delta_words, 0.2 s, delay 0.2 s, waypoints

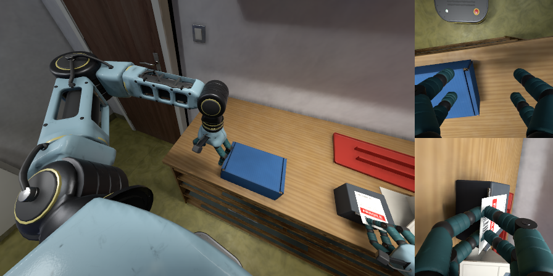R 541 518 75, 21 49 84, 12 -87 48, 0, tips 19 -6 130, 19 7 131, -19 7 130, -19 -6 130. L 15 408 283, 0 100 0, -84 0 54, 77, tips 19 46 131, 19 -46 131, -19 -46 131, -19 47 131. Base. Camera 1418, 0 76 65, 100 0 0

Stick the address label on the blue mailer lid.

R left 2 up 11 near 6t500509496i500481490m500485492r500514493 L right 31 down 8 away 14 tipnear 7 ccw 2 tipright 13t500501500i500501501m500500500r500501500 B500500500
